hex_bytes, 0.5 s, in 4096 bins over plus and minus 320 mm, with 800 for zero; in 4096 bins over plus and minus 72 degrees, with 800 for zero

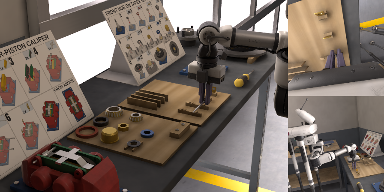R 197 623 1408, -1 100 0, 87 0 -49, 9. Base. Camera 1536, 0 40 92, 100 0 0

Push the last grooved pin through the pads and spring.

7FE80176B800800800FFF800800800
